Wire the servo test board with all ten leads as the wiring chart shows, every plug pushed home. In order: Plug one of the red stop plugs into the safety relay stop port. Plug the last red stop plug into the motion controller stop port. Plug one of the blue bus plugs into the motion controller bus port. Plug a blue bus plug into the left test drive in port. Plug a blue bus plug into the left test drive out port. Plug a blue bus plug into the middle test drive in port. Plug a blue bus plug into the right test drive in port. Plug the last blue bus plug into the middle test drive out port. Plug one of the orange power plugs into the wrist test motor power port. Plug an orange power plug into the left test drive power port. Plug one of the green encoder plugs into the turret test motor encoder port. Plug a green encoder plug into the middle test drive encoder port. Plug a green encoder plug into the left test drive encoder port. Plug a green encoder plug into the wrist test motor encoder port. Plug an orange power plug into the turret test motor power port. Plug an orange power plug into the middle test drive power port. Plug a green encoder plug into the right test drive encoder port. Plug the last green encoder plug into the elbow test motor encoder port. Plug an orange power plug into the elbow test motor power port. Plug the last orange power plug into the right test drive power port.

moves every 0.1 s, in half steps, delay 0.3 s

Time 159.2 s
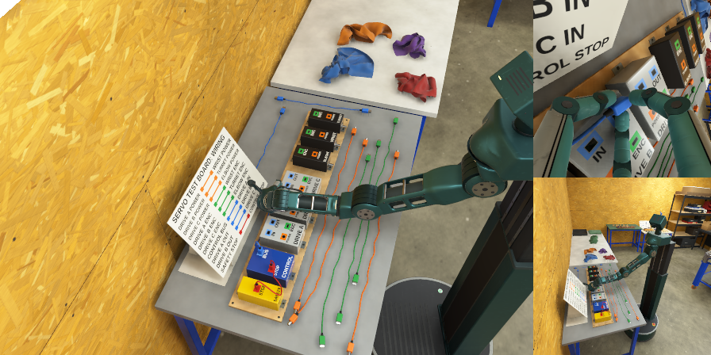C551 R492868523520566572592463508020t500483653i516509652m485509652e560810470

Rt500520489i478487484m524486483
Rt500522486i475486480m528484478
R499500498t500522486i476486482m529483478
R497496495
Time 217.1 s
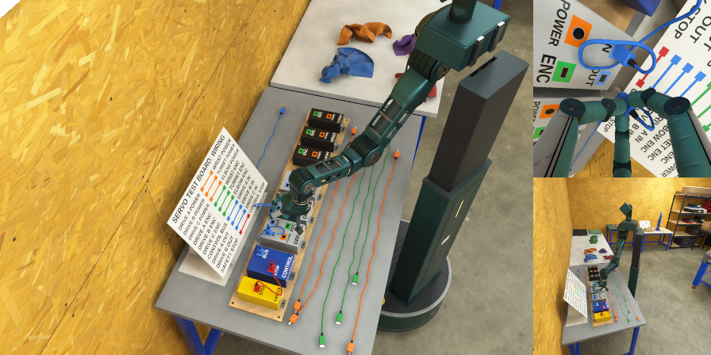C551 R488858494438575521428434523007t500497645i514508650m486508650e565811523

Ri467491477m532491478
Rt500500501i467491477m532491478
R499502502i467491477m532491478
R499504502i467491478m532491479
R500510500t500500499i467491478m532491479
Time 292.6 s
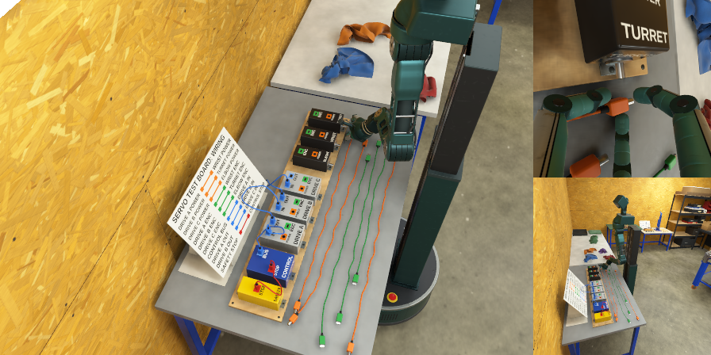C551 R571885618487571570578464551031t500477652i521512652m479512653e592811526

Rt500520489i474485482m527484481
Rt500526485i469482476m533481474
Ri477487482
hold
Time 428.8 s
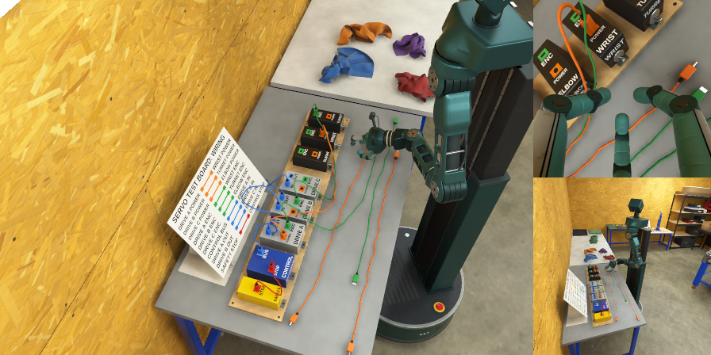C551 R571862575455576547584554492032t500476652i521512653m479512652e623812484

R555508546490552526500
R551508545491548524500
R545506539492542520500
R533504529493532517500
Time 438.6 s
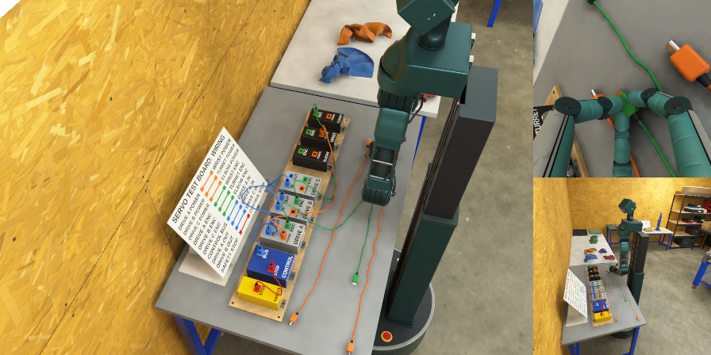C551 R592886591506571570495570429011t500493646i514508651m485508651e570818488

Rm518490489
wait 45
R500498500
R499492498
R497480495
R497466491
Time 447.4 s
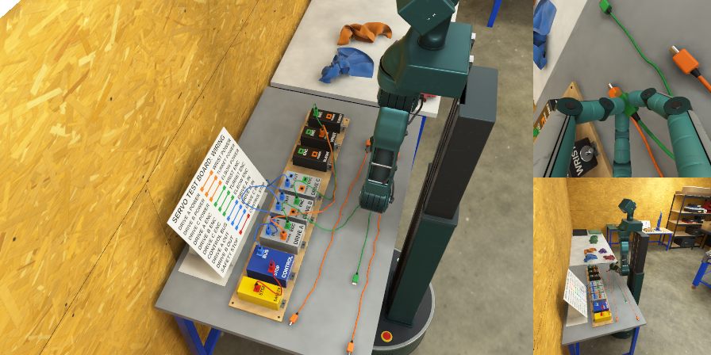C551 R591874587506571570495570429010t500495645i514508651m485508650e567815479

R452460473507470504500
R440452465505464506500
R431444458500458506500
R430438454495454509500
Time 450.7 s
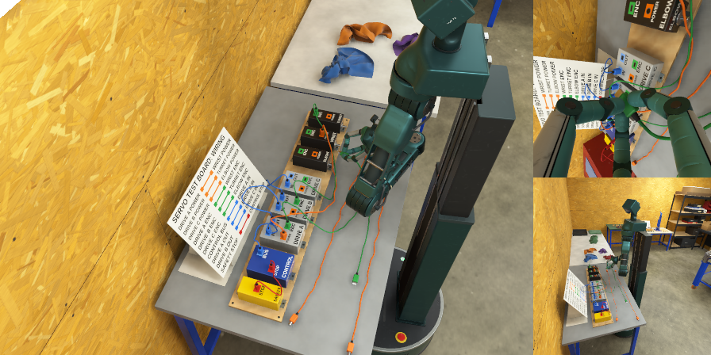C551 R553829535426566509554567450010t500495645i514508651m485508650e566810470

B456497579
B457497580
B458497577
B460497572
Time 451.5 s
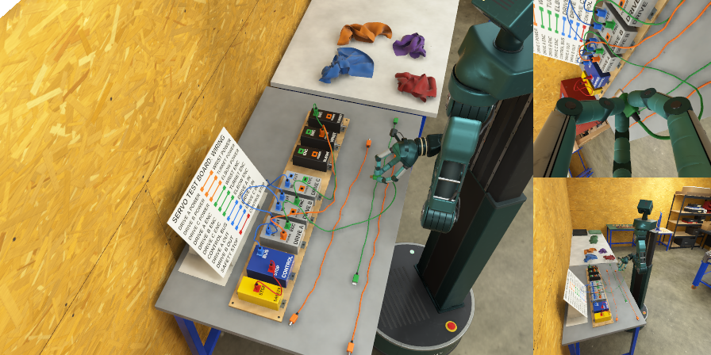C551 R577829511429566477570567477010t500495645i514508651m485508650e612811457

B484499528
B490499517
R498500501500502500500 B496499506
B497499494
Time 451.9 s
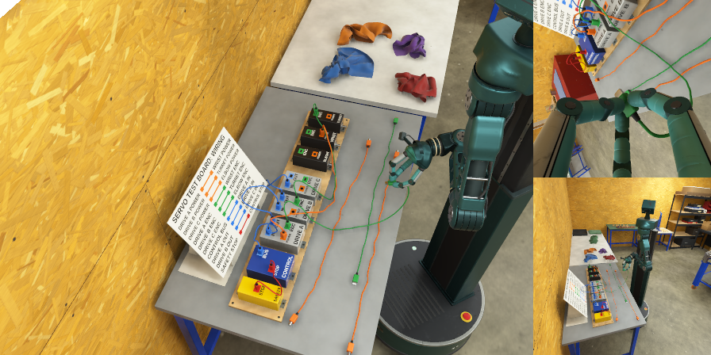C551 R588829505433566466573567488010t500495645i514508651m485508650e631811458

R496502499 B493499482
B487500469
R505498504 B481500457
B477500447
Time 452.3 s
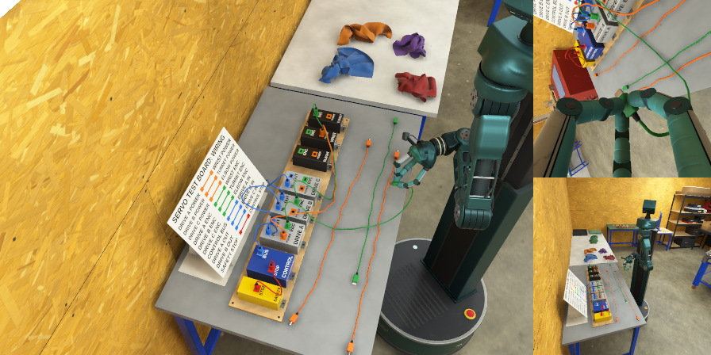C551 R590829505434566465573568490010t500495645i514508651m485508650e634811458

B473501438
B470501428
B467502422
R500500500 B465502417
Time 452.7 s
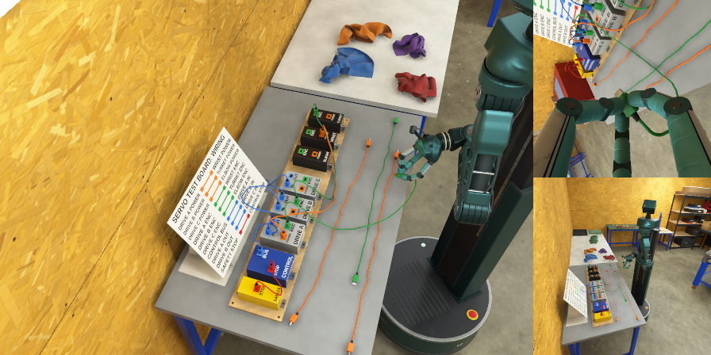C551 R597829515430566472572567482010t500495645i514508651m485508650e636811464

B464503415
B464503414
B464503416
B465503420
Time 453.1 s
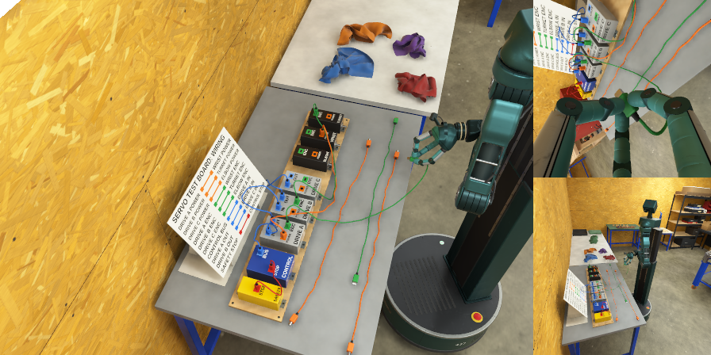C551 R612829533426566488566567467010t500495645i514508651m485508650e640811474

B468503424
B471503431
B473502440
B477502451
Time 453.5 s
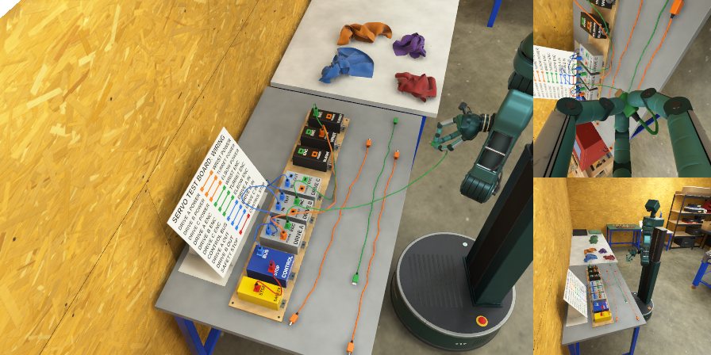C551 R633829549425566505557567453010t500495645i514508651m485508650e646811485

B482502460
B487501472
R496500499 B492501484
B499501495
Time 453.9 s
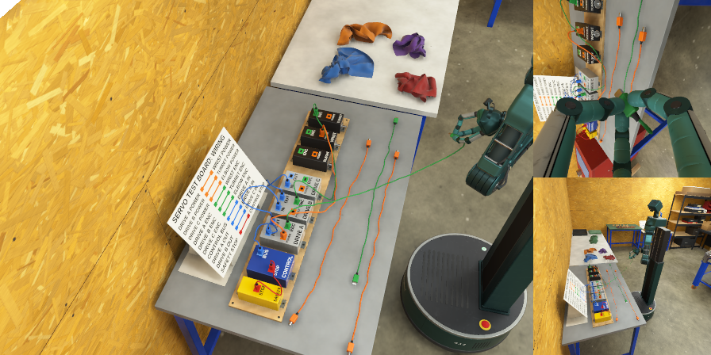C551 R652829557427566519547568443010t500495645i514508651m485508650e653811492

B510501500
R496502501 B524501500
R493502502 B539501497
B550501495
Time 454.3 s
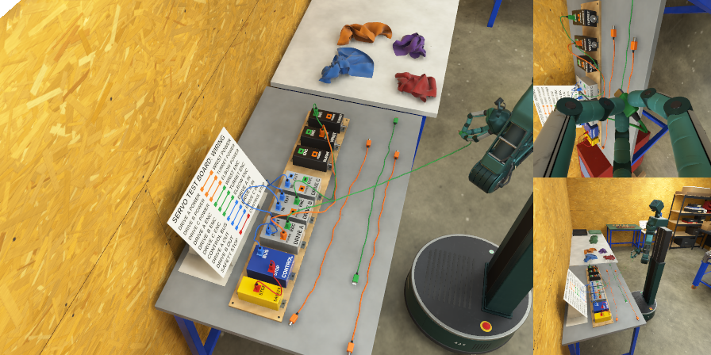C551 R658829558429566523543568441010t500495645i514508651m485508650e655811494

B558500495
B560500495
B558500496
B550500497
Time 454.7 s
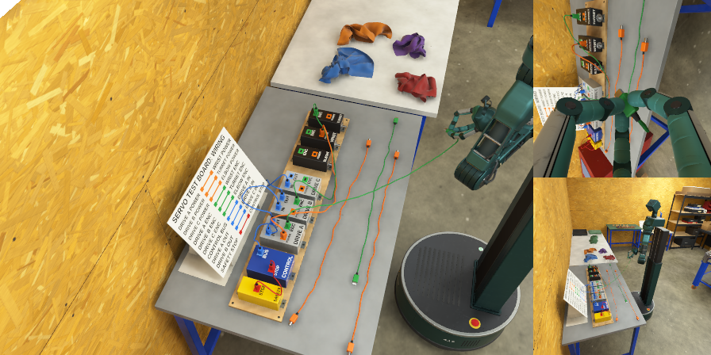C551 R644829562428566523543568441010t500495645i514508651m485508650e641810498

B540500497
B527500498
hold
hold
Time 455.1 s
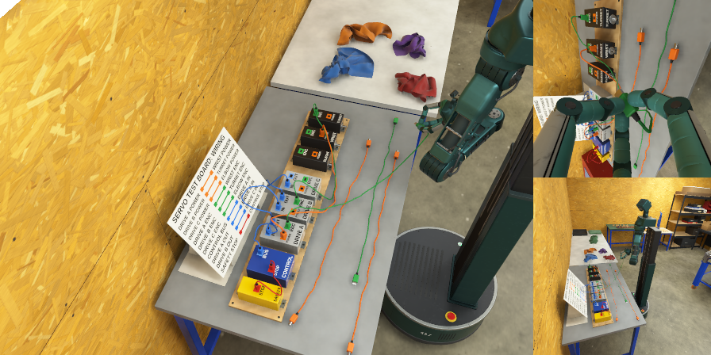C551 R620829571429567523543567440010t500495645i514508651m485508650e618810506

B500500502
hold
B502500502
B503500502
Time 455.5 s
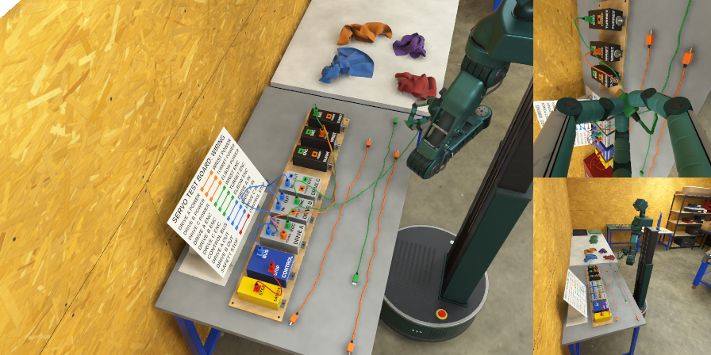C551 R614829574429567524543567440010t500495645i514508651m485508650e611810509

B504500501
B504500500
B505500500
B505500500
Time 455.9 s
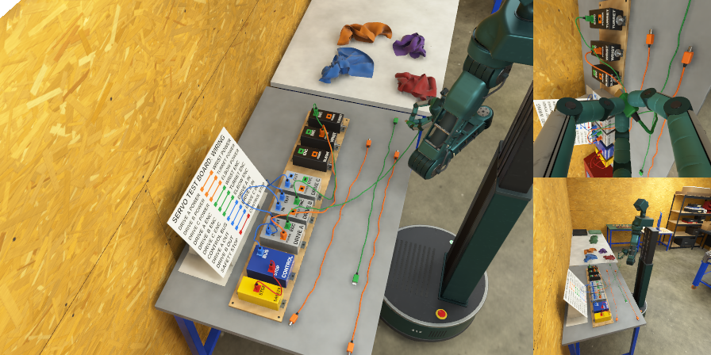C551 R614829573429566524543567440010t500495645i514508651m485508650e610810509

B506500500
B506500499
B507500499
B508500499
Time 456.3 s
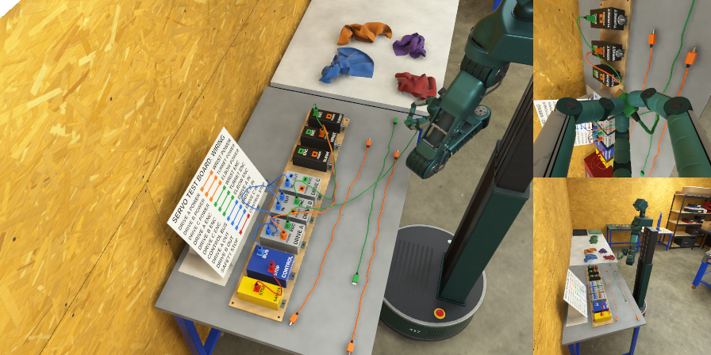C551 R612829574429566524543568440010t500495645i514508651m485508650e609810509

B508500499
B508500499
B509500500
B510500500
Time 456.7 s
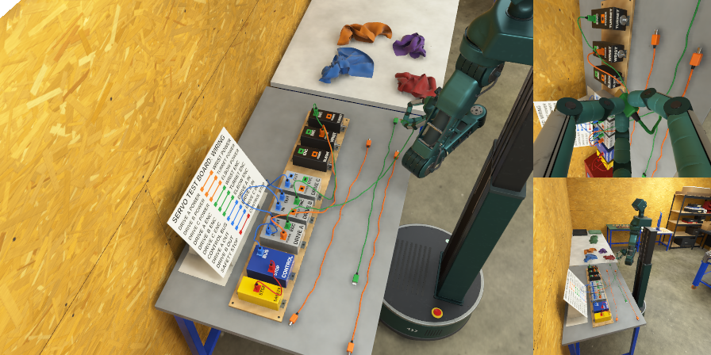C551 R609829575429566524543567440010t500495645i514508651m485508650e606810510

B510500500
B510500499
B510500499
B510500499
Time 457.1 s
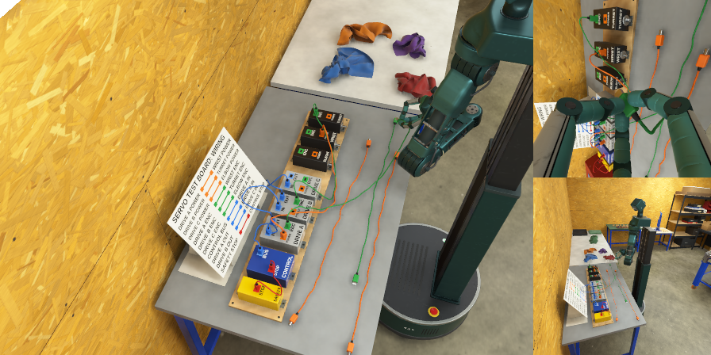C551 R606829576429566524543568440010t500495645i514508651m485508650e602810512

B510500500
B511500500
B511500500
B511500499
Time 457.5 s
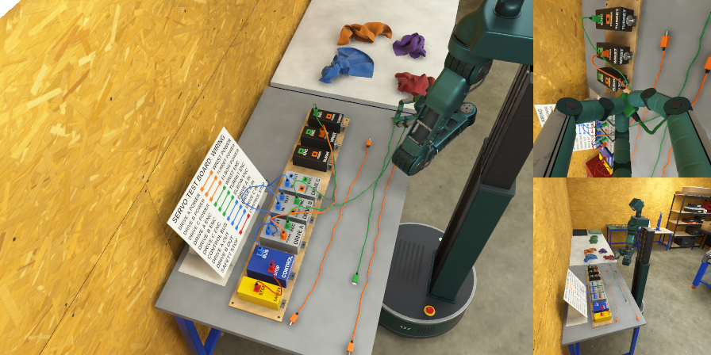C551 R602829578429566524543567440010t500495645i514508651m485508650e598810513

B511500499
B512500499
B512500500
B511500500
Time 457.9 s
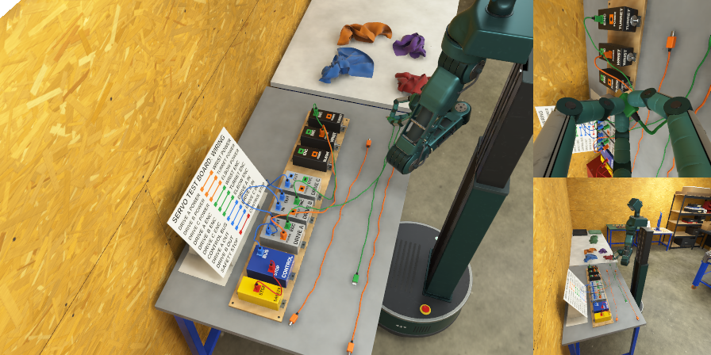C551 R597829579429566524543567440010t500495645i514508651m485508650e594810515

B511500500
B511500500
B511500499
B511500499
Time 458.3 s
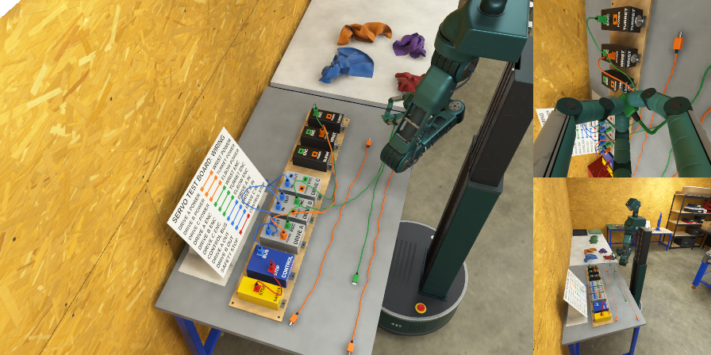C551 R593829581429566524543567440010t500495645i514508651m485508650e589810516

B510500500
B510500500
B510500500
B510500499
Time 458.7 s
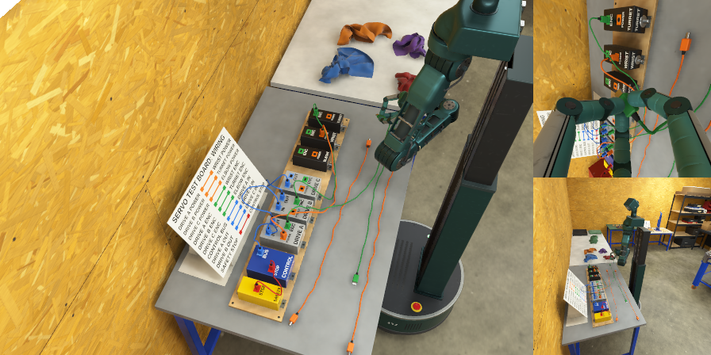C551 R588829582429566524543567440010t500495645i514508651m485508650e585810518

B509500500
B509500500
B508500500
B508500500
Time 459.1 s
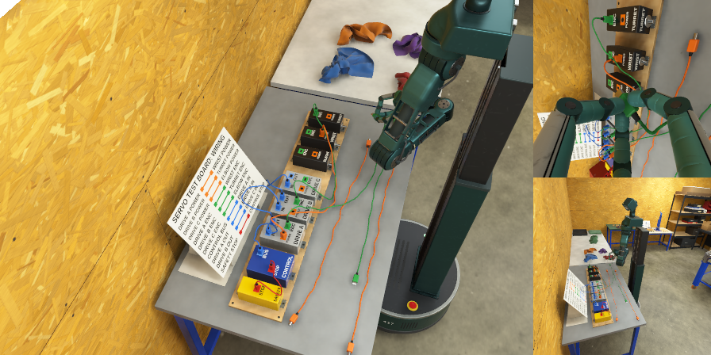C551 R584829584429566524543567440010t500495645i514508651m485508650e581810519

B508500500
B507500500
B506500499
B506500499
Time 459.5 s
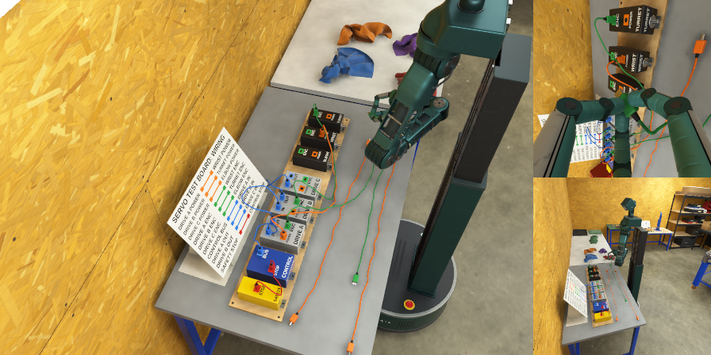C551 R581829585429566524543567440010t500495645i514508651m485508650e577810521

B506500500
B505500500
B504500500
B503500500
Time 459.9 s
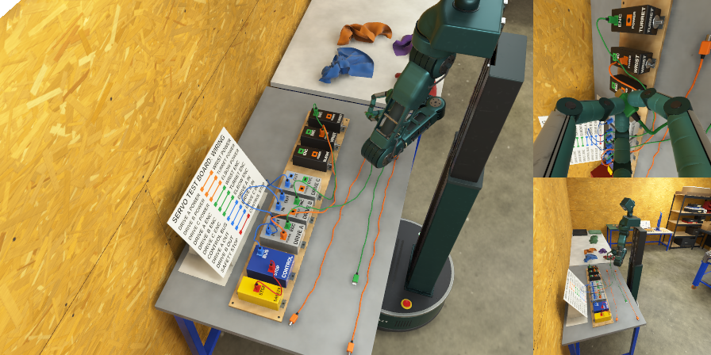C551 R578829586429566524542567440010t500495645i514508651m485508650e575810522

B503500500
hold
B502500500
hold
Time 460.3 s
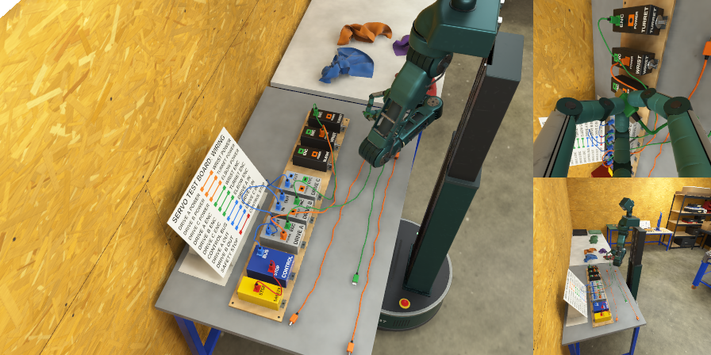C551 R577829587429566524542567440010t500495645i514508651m485508650e573810522

hold
B501500500
B502500500
B504500500
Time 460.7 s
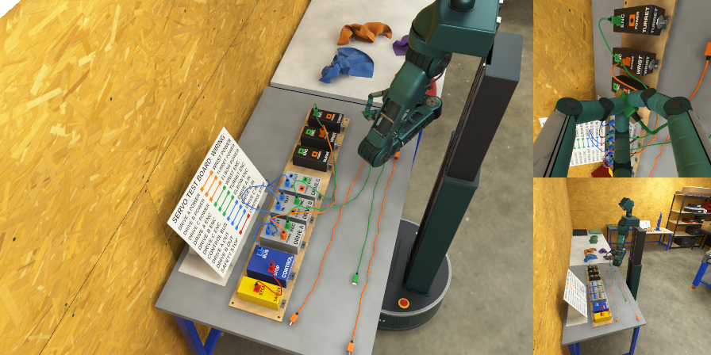C551 R576829587429566524542567440010t500495645i514508651m485508650e572810523

B506500500
B507500500
B508500500
B509500499
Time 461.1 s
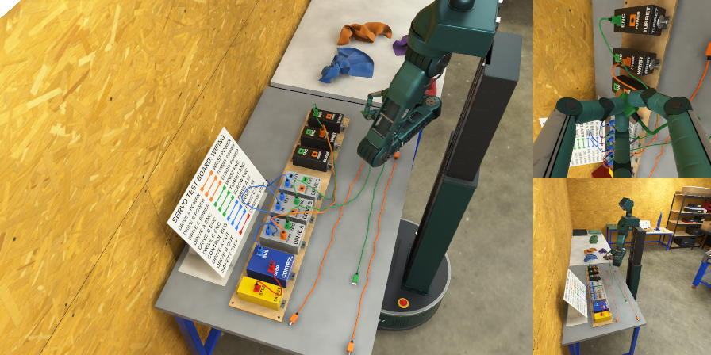C551 R575829587429566525542568440010t500495645i514508651m485508650e571810523

B510500499
B510500499
B510500500
B510500500
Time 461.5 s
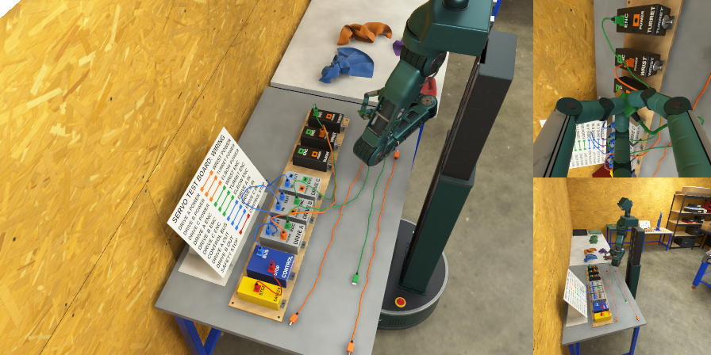C551 R572829588429566524542567440010t500495645i514508651m485508650e568810524

B510500500
B510500499
B509500499
B508500500
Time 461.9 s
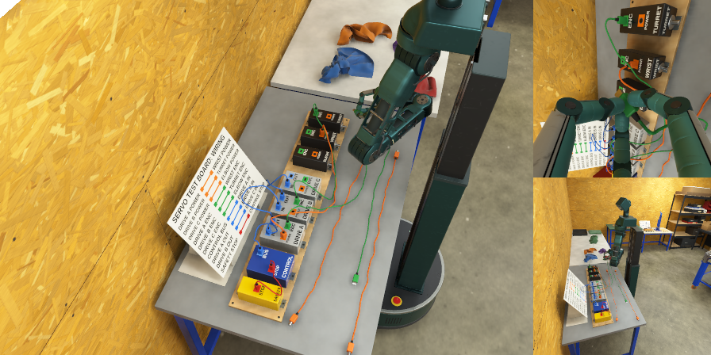C551 R568829590429566525542567440010t500495645i514508651m485508650e564810526

B507500500
B505500500
B503500500
hold
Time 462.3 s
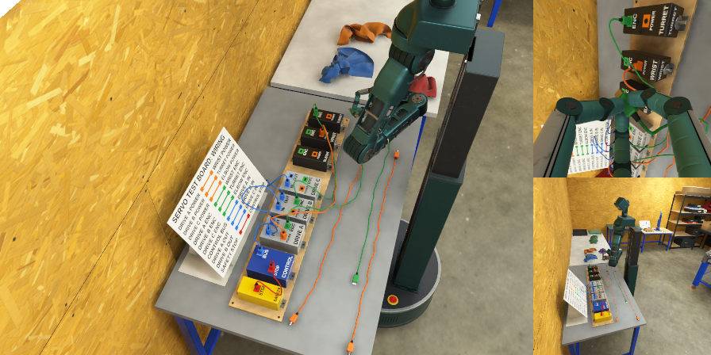C551 R564829591429566525542567439010t500495645i514508651m485508650e560810527

hold
hold
hold
hold
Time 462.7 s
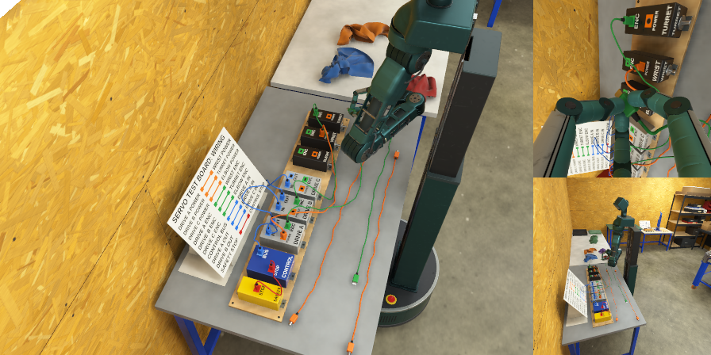C551 R563829592429566525542567439010t500495645i514508651m485508650e559810527

hold
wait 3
R496502501499496498500
R491506503497490495500
R485512508494482492500
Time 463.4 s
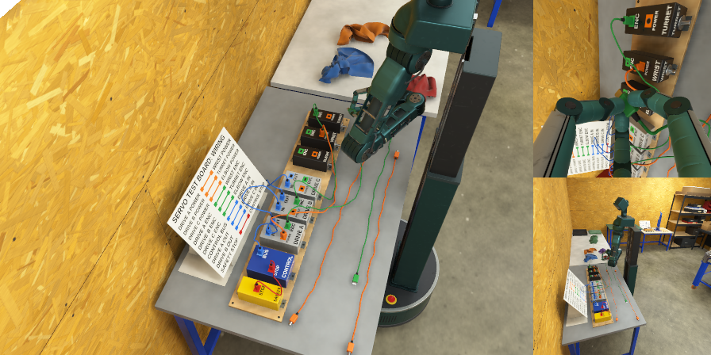C551 R563829592429566525542567439010t500495645i514508651m485508650e559810527

R478516510491474489500
R471520514488466484500
R466524517487464479500
R458528521483464474500
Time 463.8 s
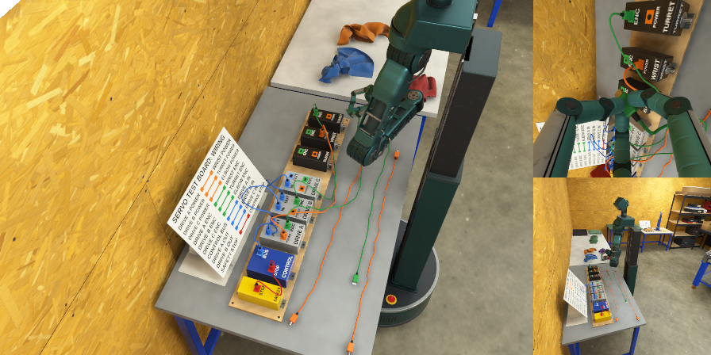C551 R561830592430569518549565441010t500495645i514508651m485508650e565812524

R452530521480464469500
R447530522478464464500
R447530522475468459500
R448526520474474454500
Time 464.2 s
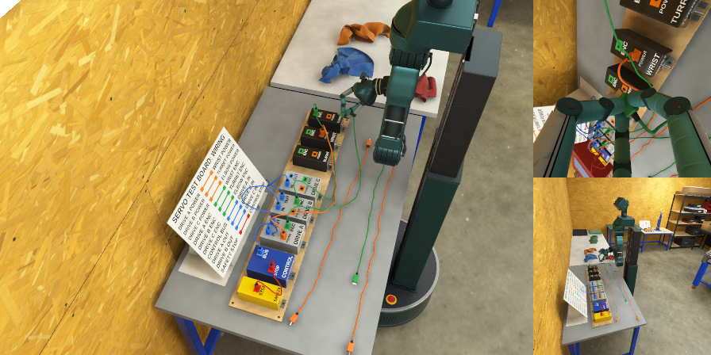C551 R554836595440580493572550451010t500495645i514508651m485508650e586818529

R450522518475480451500
R450518518480484448500
R451516516485486445500
R454518515490488443500
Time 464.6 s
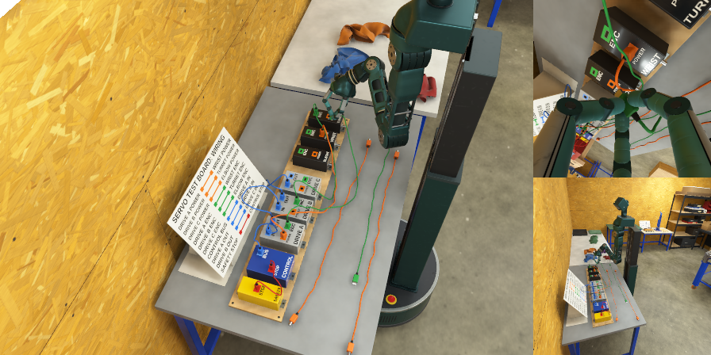C551 R544843598471590467592517465010t500495645i514508651m485508650e592821553

R456520514495488442500
R461524511499488443500
R466528508500486444500
R470530508503484449500
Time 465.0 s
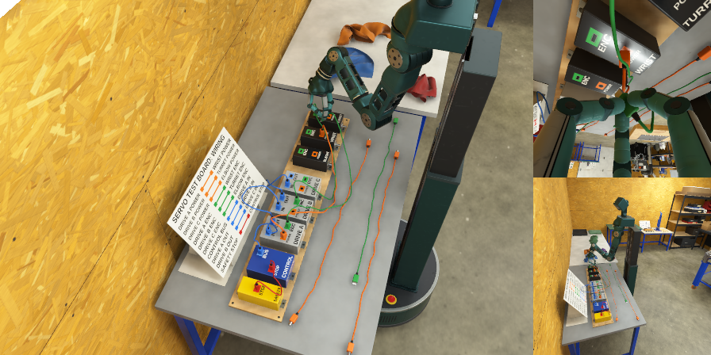C551 R534847602517587454592469477010t500495645i514508651m485508650e574816576

R471530506503484455500
R469530507504488468500
R469528507502490480500
R473526506501494490500
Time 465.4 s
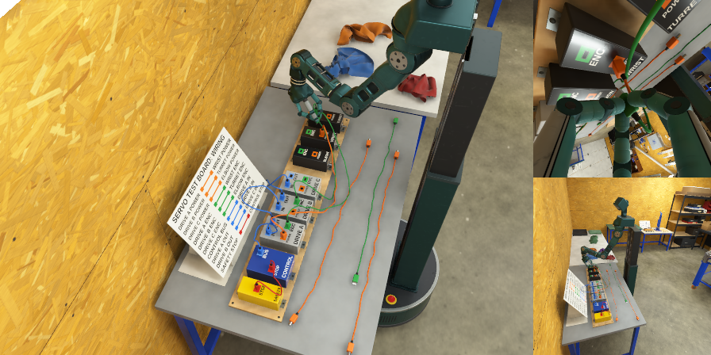C551 R528852603551575458577438485010t500495645i514508651m485508650e560810581

R477524506
R486518504
R493512502
R498508499
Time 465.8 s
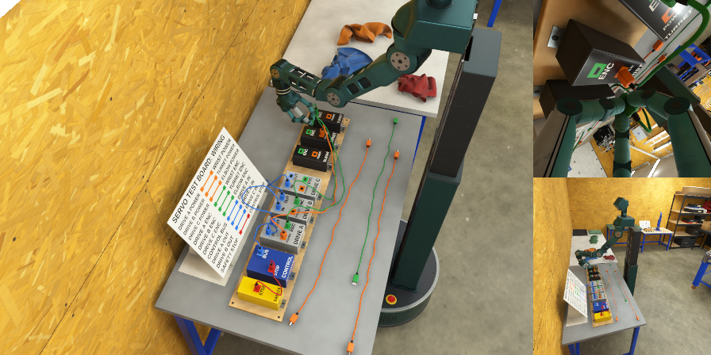C551 R522858605567564463565425490010t500495645i514508651m485508650e548801585

hold
R500500500
hold
hold
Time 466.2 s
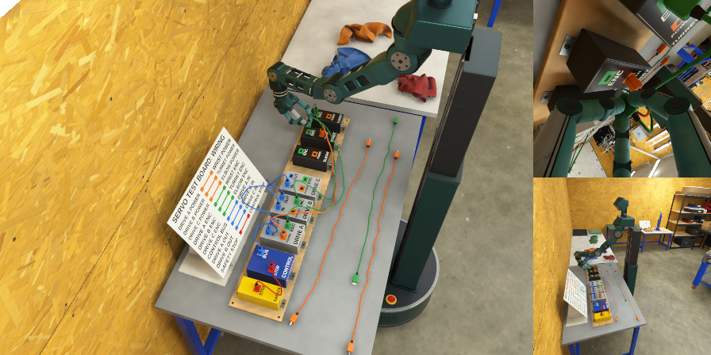C551 R520861605567564463566425489010t500495645i514508651m485508650e546799586

hold
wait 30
R500504500502500501500
R500508500503500503500
R498512499503498503500
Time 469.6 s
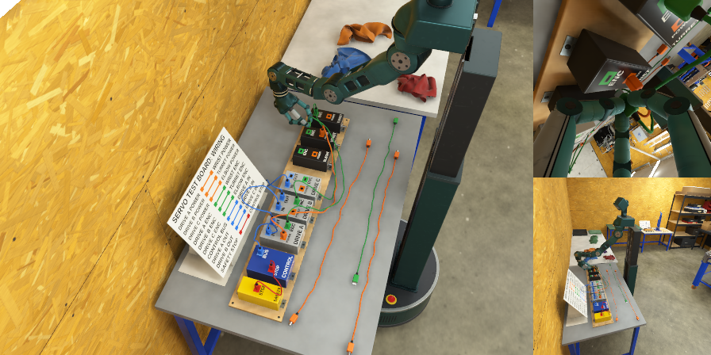C551 R520861606567564463566425489010t500495645i514508651m485508650e546799586

R498516499503496503500
R499516502505498504500
R499516502
R500514500502498501500
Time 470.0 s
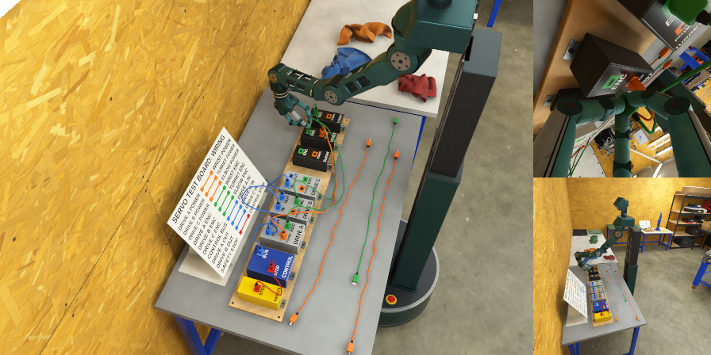C551 R520863606566567465567427489010t500495645i514508651m485508650e546800585

R500512500
R500510500
hold
R500504500
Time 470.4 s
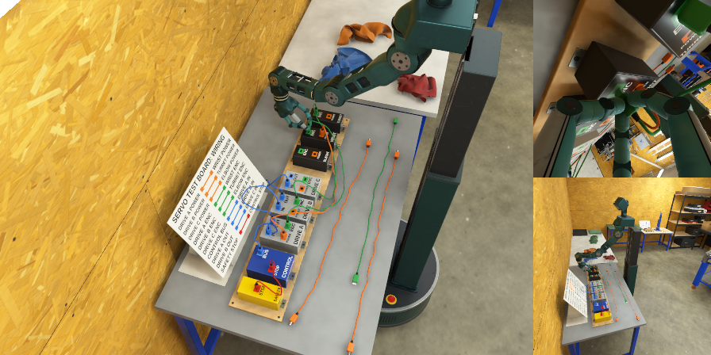C551 R520866606566568467568428488010t500495645i514508651m485508650e547801585

hold
Rm518490490
hold
hold
hold
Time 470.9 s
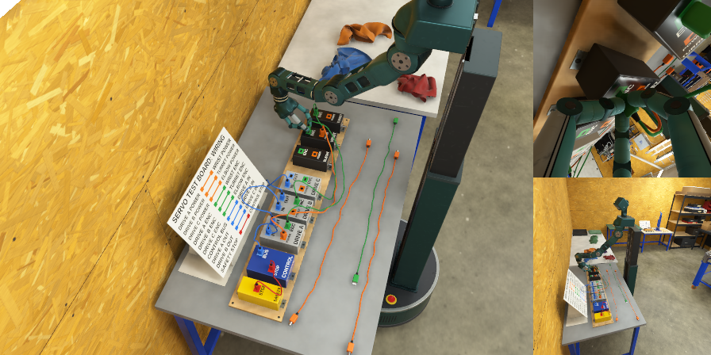C551 R520867606566568467568428488010t500495645i514508651m485508650e546800585

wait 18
R500504500503502503500
R502504499505502504500t500507496i473485481m526485482
R502508499t500509495i471483478m528484479
R502514499504500501500m529483479
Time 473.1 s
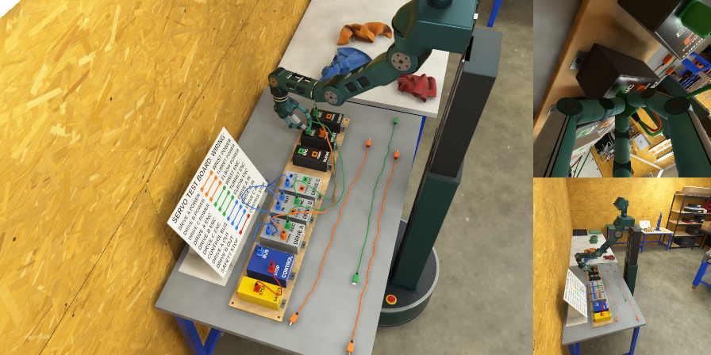C551 R520867606565569468569429487010t500495645i514508651m485508650e547801585

R501518498t500502499
R502520499
R502522499
R505522497
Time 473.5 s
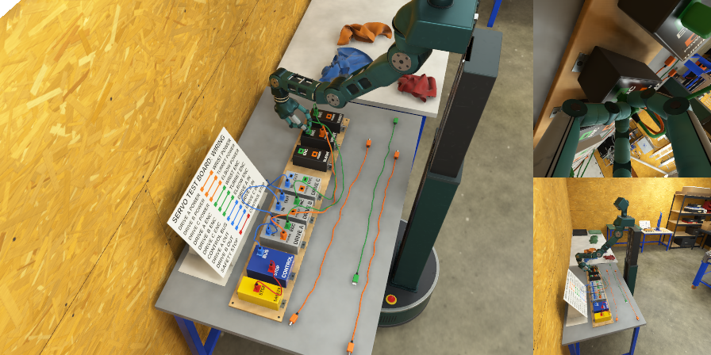C551 R520868606564570469569430485007t500502641i514508651m486508650e548802584

hold
hold
hold
R500506500i484491491m516491491
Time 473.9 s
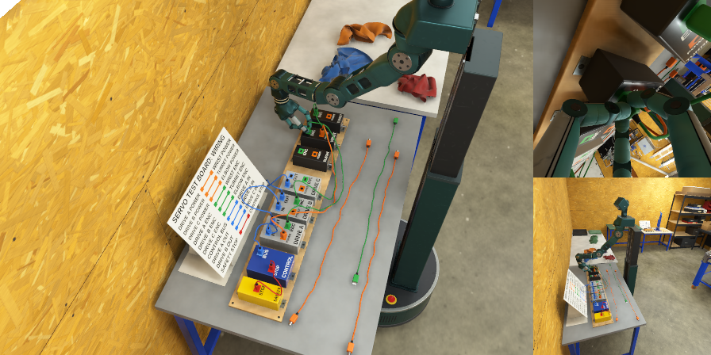C551 R520869606564570469569430485007t500502641i514508650m486508650e547801584

R500500500i499500500m501500500
R500500500t500499500i501500500m499500500
Rt500498500i501500500m499500500
R502500501
hold
